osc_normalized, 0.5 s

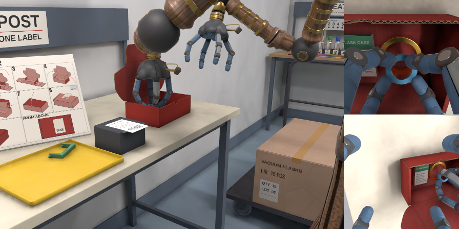R 547 -205 1059, 0 34 -94, 71 66 24, 159, tips 0 -89 179, 89 0 179, 0 89 179, -89 0 179. L 660 33 913, 0 0 -100, -73 69 1, 37, tips 0 21 177, 25 0 177, 2 -36 178, -35 2 178. Base. Camera -103 1083 1264, 52 -80 -29, -84 -54 0

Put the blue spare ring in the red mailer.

[0.000, 0.000, 0.000, 0.000, 0.000, 0.000, -0.63, 0.000, 0.000, 0.000, 0.000, 0.000, 0.000, 0.000, 0.000, 0.000, 0.000, 0.000, 0.000, 0.000, -0.004, -0.184, 0.000, 0.000, 0.000, 0.77, 0.000, 0.000, 0.000, 0.000, 0.000, 0.000, 0.000, 0.000, 0.000, 0.000, 0.000, 0.000, 0.000, 0.000, 0.000]
